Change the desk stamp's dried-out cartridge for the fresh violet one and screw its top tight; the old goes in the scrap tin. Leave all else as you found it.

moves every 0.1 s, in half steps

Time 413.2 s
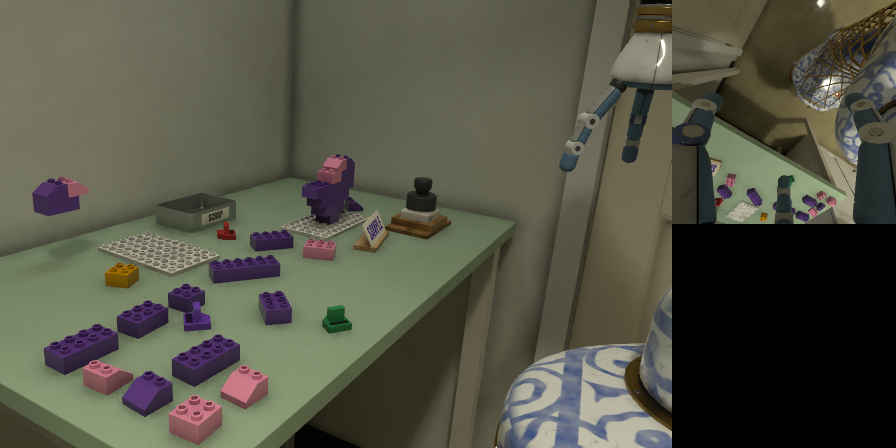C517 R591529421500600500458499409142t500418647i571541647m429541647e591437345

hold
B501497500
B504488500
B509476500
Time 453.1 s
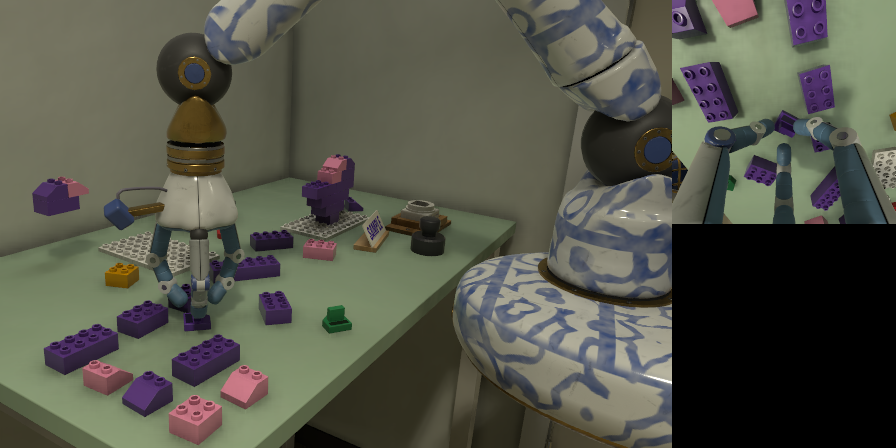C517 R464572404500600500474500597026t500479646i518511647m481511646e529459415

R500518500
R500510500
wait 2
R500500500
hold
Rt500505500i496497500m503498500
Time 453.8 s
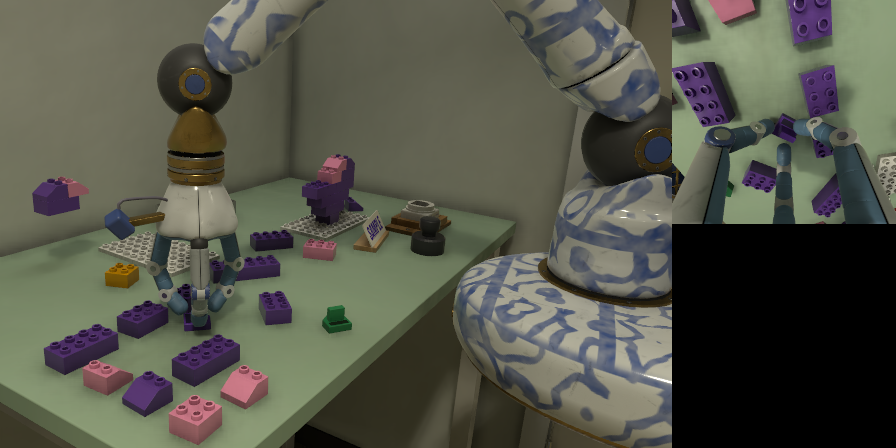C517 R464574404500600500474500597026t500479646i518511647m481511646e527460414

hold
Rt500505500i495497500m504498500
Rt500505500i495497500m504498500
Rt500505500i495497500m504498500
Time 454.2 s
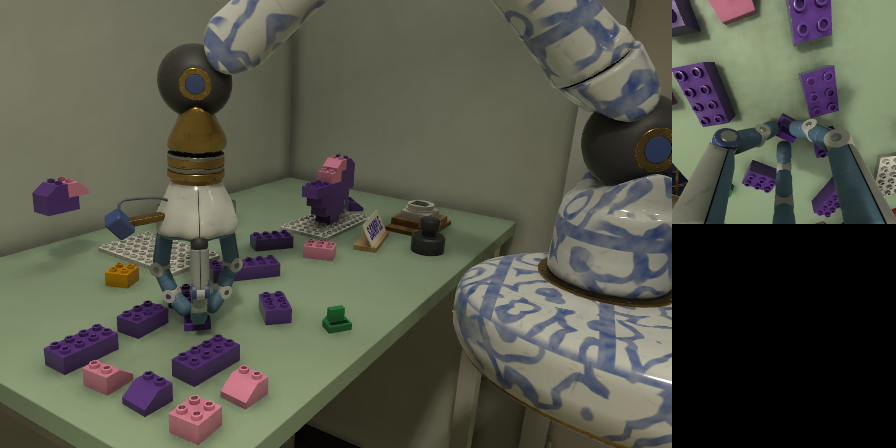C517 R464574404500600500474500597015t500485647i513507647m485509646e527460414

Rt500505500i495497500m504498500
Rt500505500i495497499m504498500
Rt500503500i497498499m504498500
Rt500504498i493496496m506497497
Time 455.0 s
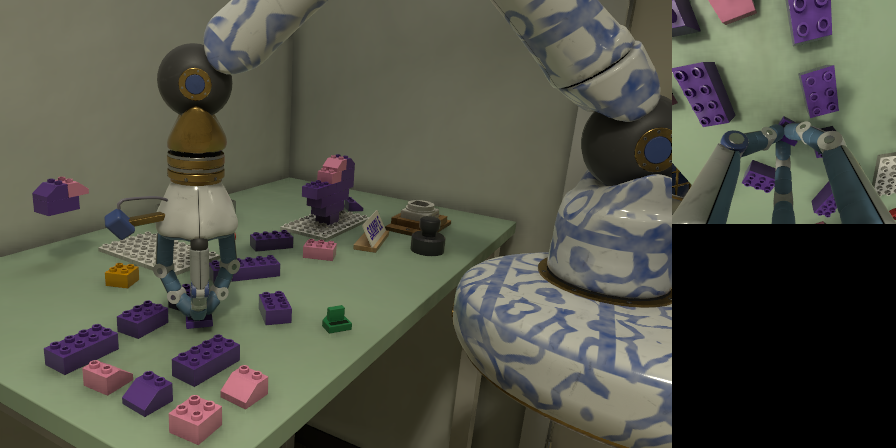C517 R464574404500600500474500597002t500492645i508504646m490504645e527460414

R500470500t500517489
R505444504m524489483
R513416515500504500500e543464514
R530412537500510500500
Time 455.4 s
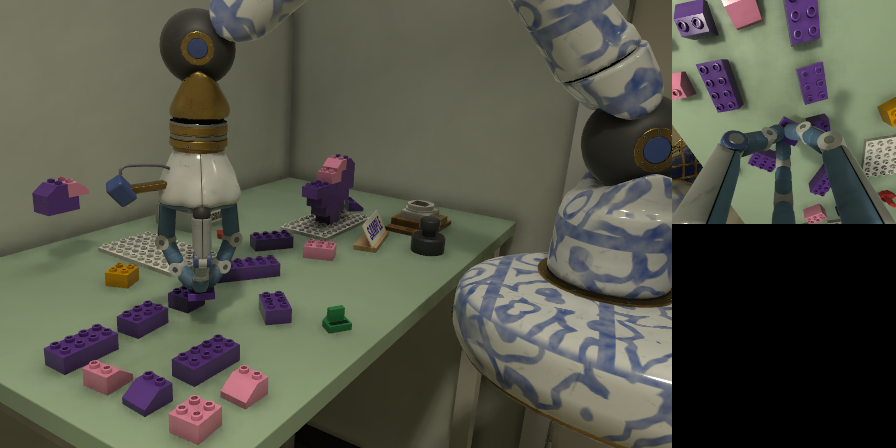C517 R465563405500600500475500597002t500492645i508504646m490505645e533455416

R553430568499516498500
R568458589499520498500
R577482603499522498500
R582496606501524497500
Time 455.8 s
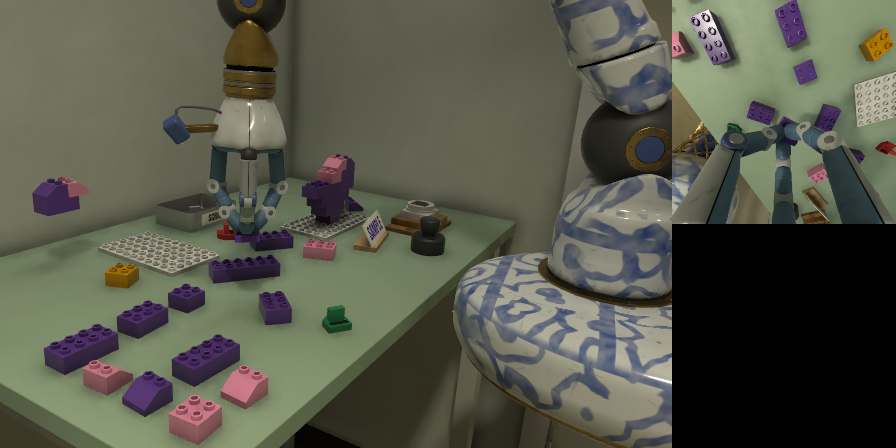C517 R478553422499600499489500599002t500492645i508504646m490505645e548446421

R583500608502524499500
R583500608502524499500
R584500610502524499500
R583500608501524497500m525490483
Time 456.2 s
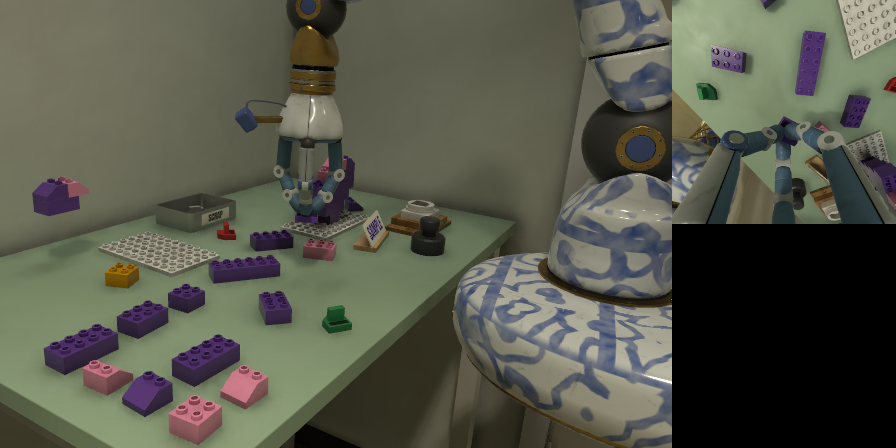C517 R494553442499600500504500600002t500492645i508504646m490505645e559442424

R583500608501524497500
R583500608501524497500
R583500608502526499500
R585500607502526499500
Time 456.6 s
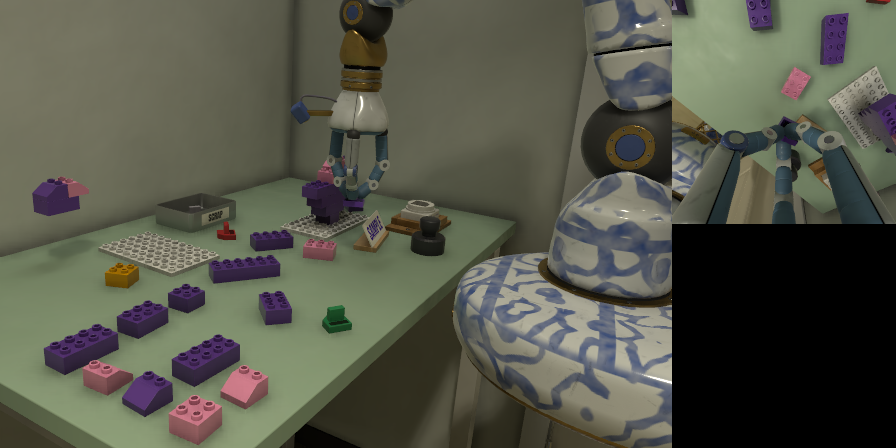C517 R513553467500600500524501597002t500493645i508504646m490505645e565441428

R583500608502524499500
R583500608502524499500
R583500608502524499500
R582510606502524499500
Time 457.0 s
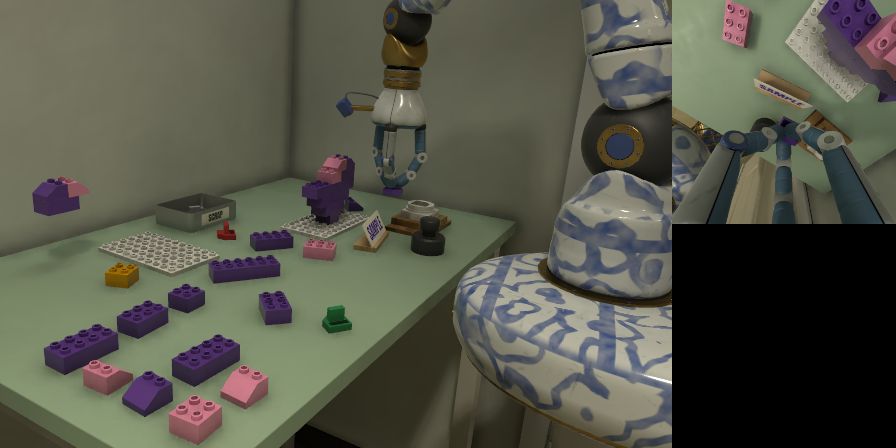C517 R530552490499600500541501591002t500493645i508504646m490505645e567442435

R579530601501522497500
R564538584501518497500
R544528557502512499500
R523514530503506501500t500516490m525491482
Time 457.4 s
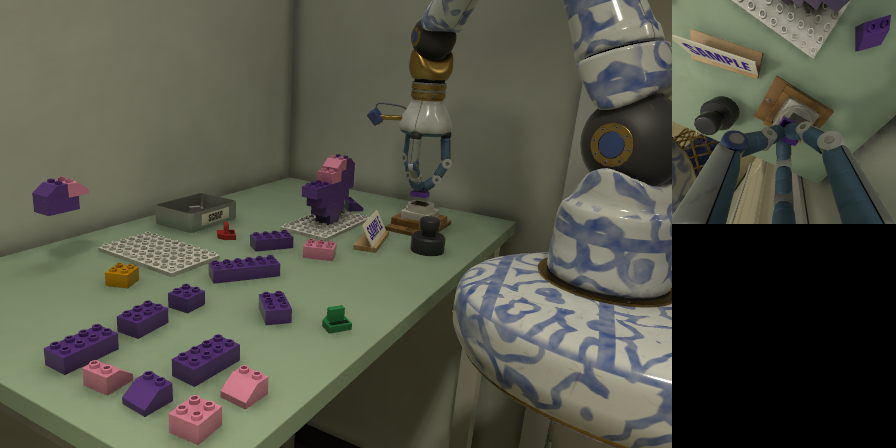C517 R544559507500600499553501585002t500493645i508504646m490505645e565446446

hold
hold
hold
Rt500510494i479491486m518494489
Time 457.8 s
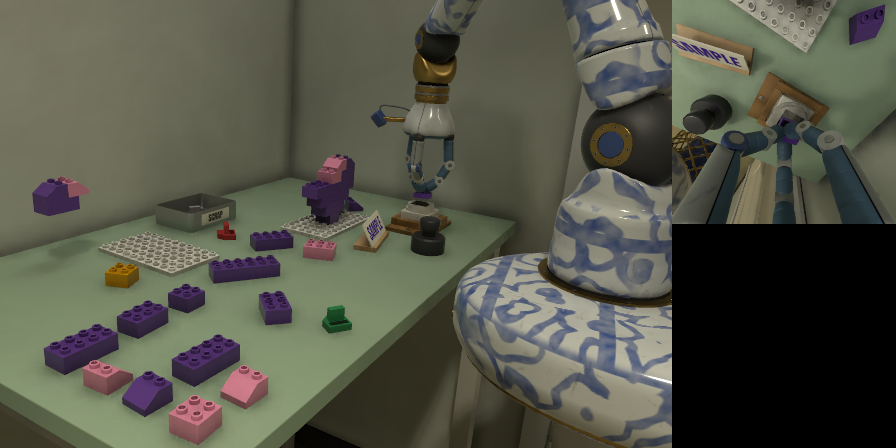C517 R545559509500600500554500584002t500493645i509503646m491506645e565447447

R498502501502502499500t500509495i479493487m517494490
R497508502504504499500i478497487m515490490
R495514503508508502500i478500488m513487490
R497514502m512485490
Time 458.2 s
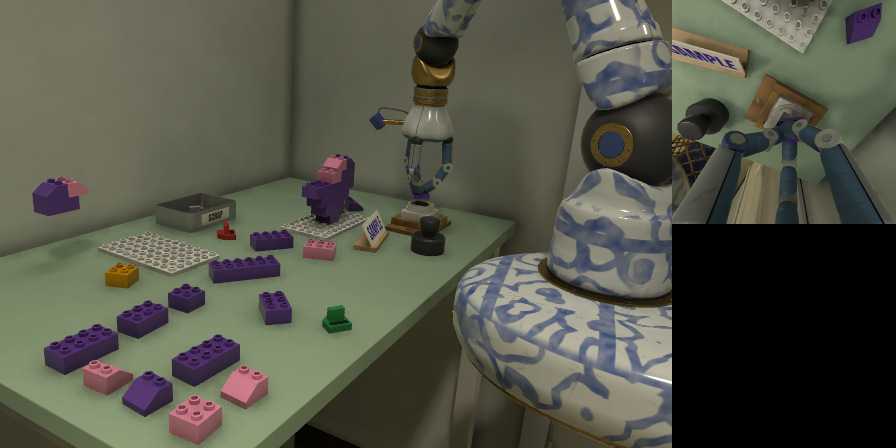C517 R544561509500600503556497583001t500495644i508499645m495511644e564447447

R500512500i478502488m512484490
R500510500502500499500
R500510500t501507496i477503488m512483489
R500508500500500500500
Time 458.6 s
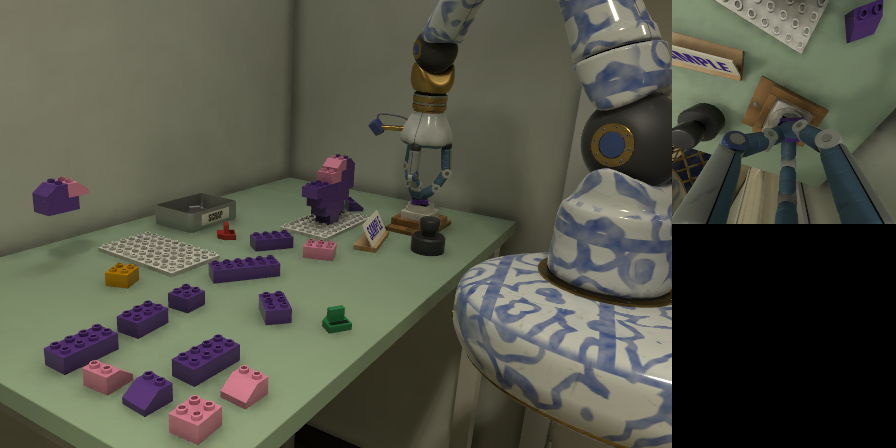C517 R544563509500600505557496582001t500495644i508499645m494510644e563447448

R500510500t501507496i477504488m512482489
Rt501509495i474504486m514481487
Rt501511494i472503484m516479484
Rt501512493i470502482m518477482
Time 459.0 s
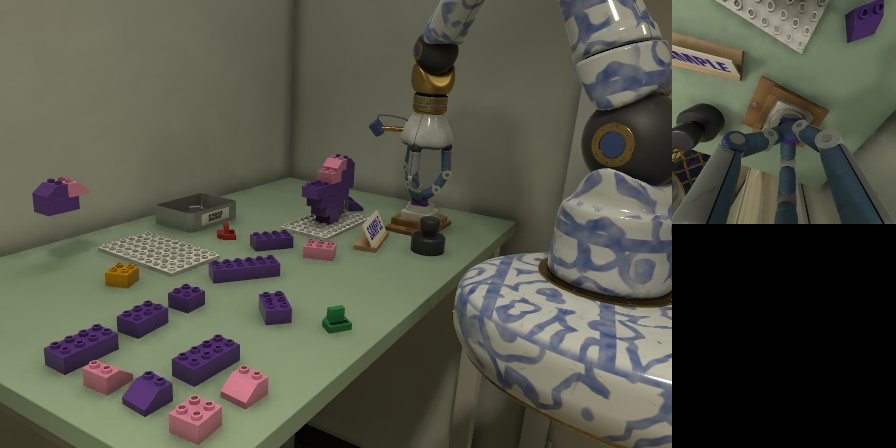C517 R544563509500600505557496582001t500495644i508498644m494509644e563447448

Rt501512493
Rt501509495i476500486m516485487
Rt500503499i492499497m505493497
Rt500499500i500501500m499500500
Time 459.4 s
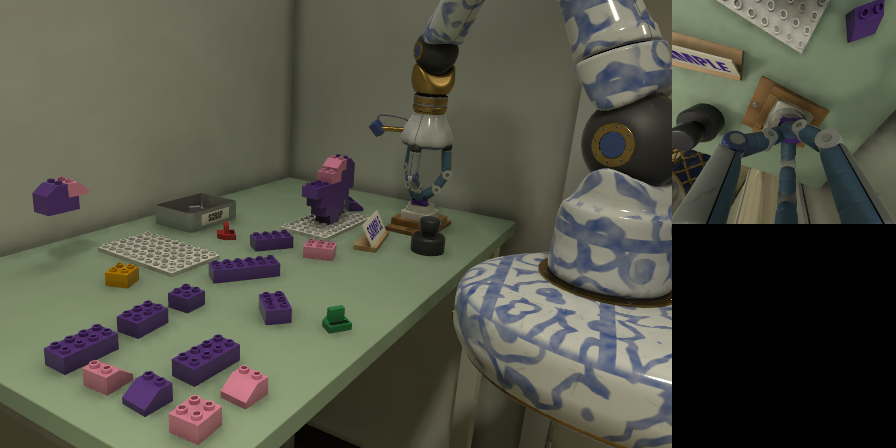C517 R545564509500600505557496582001t500494644i508498644m494510644e563447448

Rt500499500i501501500m499500500
Rt500498500i502502500m499501500
Rt500497500i502503501m498501500
Rt500492501i507507501m494502500
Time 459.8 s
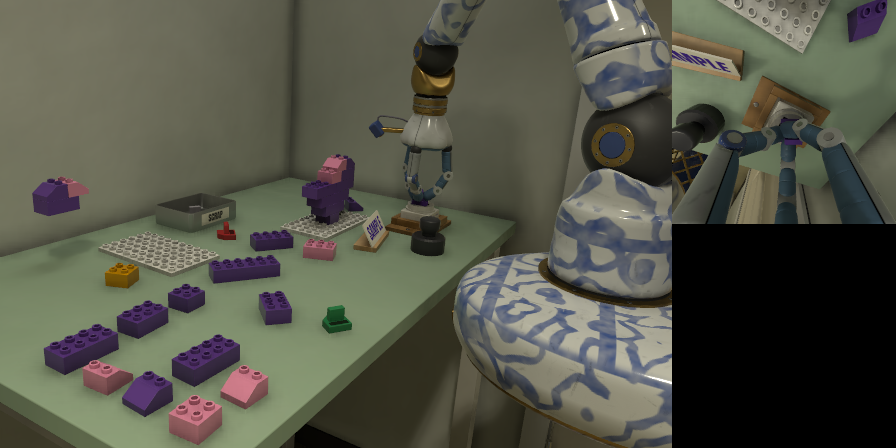C517 R544564509500600504557496582005t500493643i509498643m491511645e563447448

Rt500487502i510511503m491501501
Rt500489503i512513504m490501502
Rt500495502i512513506m490500503
Ri510513505
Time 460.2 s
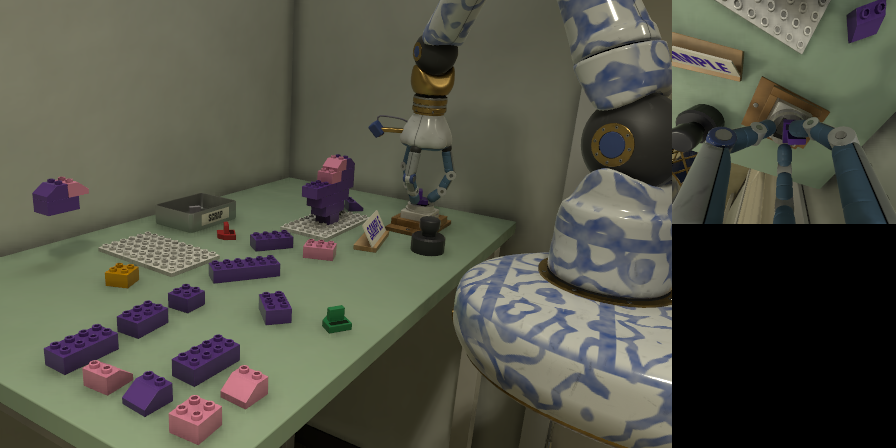C517 R544564509500600505557496582024t500481646i516508644m480512647e563447448

Ri508510505m500499501
R500504500i506508504m504498499
R500502500i506507504m505498499
R501500502i506506504
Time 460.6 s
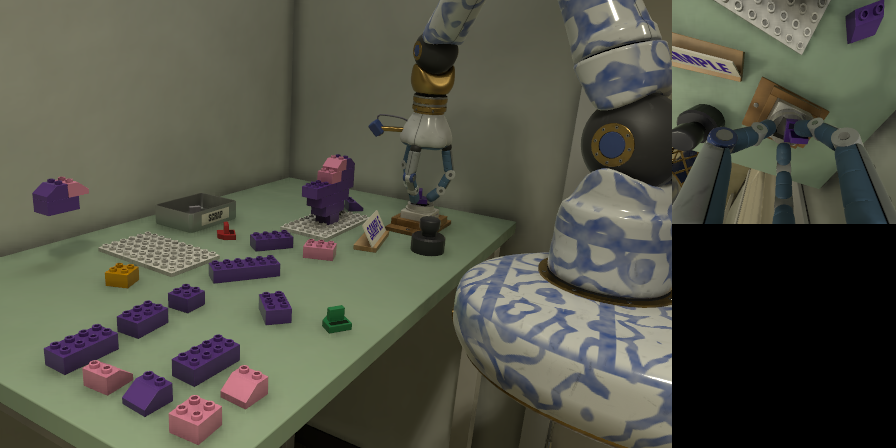C517 R544563509500600505557496582025t500481646i518513646m483510646e563447448

R501494502i505505504
R501486502i504503503
R504480507494500499500i501500502
R507478510490500500500i496495498
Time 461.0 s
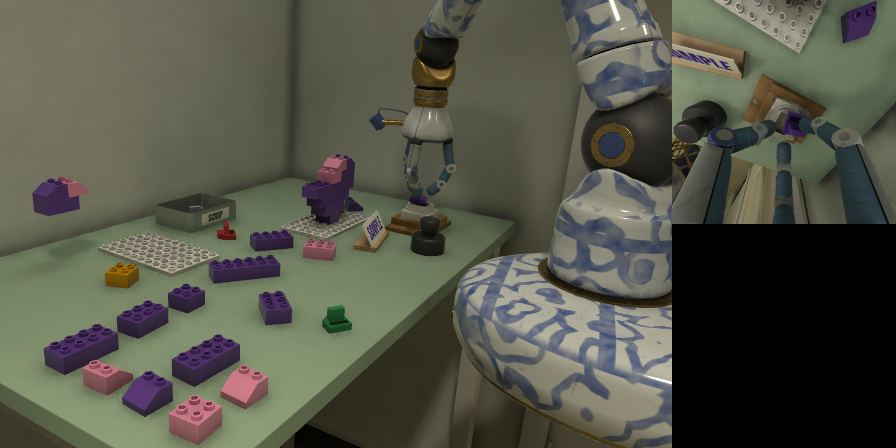C517 R545560510500600502557498582027t500481646i522515650m484509646e564447447

R506486508i494494497
hold
hold
hold
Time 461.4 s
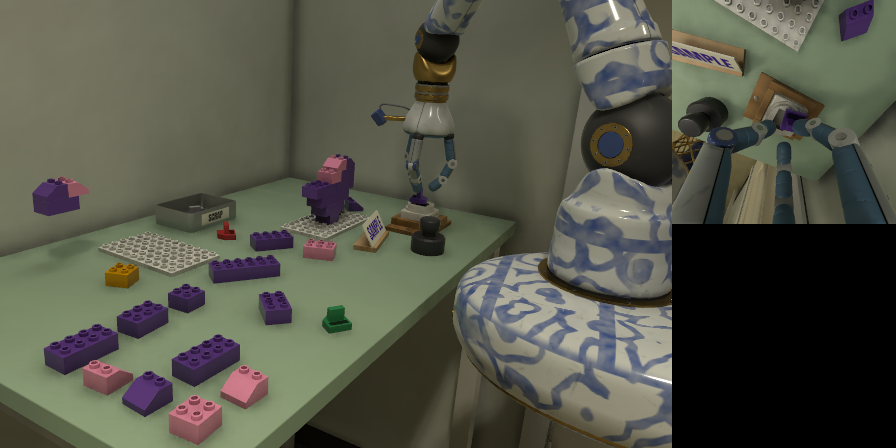C517 R545559511500600500557500582022t500481646i517510647m484509646e564447448

hold
R501498504500486500500t500498500i502500500m498501501
R498498508500472500500
R498498511500468500500m498501500
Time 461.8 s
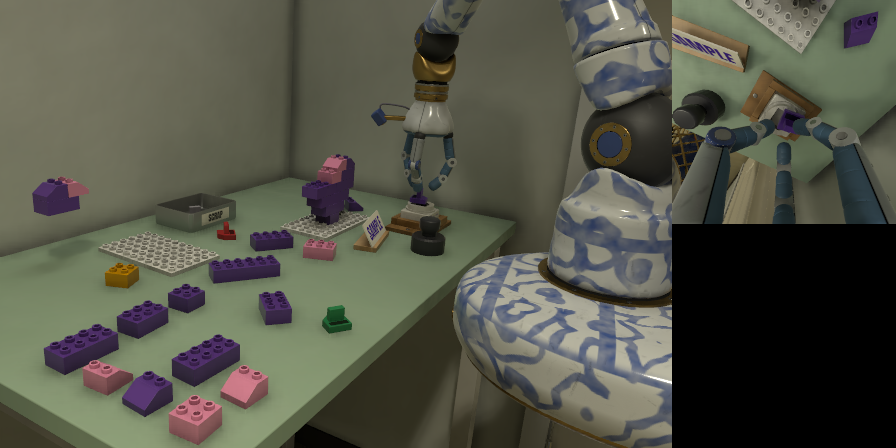C517 R545559512500600500546500589025t500479646i518510647m482510647e564447449

R497498509500474500500
R499502506500484500500e507502510
R499508503
R501512502
